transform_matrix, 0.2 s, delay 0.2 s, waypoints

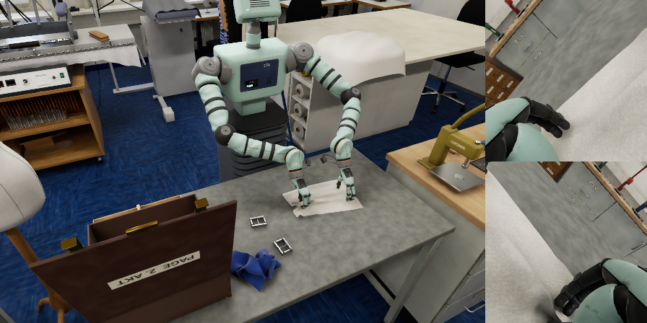R 548 -9 12, 1 0 -100, 100 -6 1, 15, tips 13 26 103, 18 54 105, 4 54 105. L 568 180 18, -3 0 -100, -100 6 3, 66, tips 13 0 105, 18 -78 105, 4 -79 105. Base. Camera 1308 -578 935, -74 30 -61, 38 92 -2
right matrix: 0.064 0.998 0.013 0.548 0.998 -0.064 0.000 -0.009 0.001 0.013 -1.000 0.012; gripper: 0.015; thumb: 0.013 0.026 0.103; index: 0.018 0.054 0.105; middle: 0.004 0.054 0.105
left matrix: -0.064 -0.998 -0.028 0.568 -0.998 0.064 -0.002 0.180 0.004 0.027 -1.000 0.018; gripper: 0.066; thumb: 0.013 0.000 0.105; index: 0.018 -0.078 0.105; middle: 0.004 -0.079 0.105
base: 0.000 0.000 0.000

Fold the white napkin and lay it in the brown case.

right matrix: 0.064 0.998 0.013 0.548 0.998 -0.064 0.000 -0.009 0.001 0.013 -1.000 0.011; gripper: 0.017; thumb: 0.013 0.024 0.104
left matrix: -0.065 -0.998 -0.015 0.568 -0.998 0.065 -0.001 0.180 0.002 0.015 -1.000 0.008; middle: 0.004 -0.078 0.105
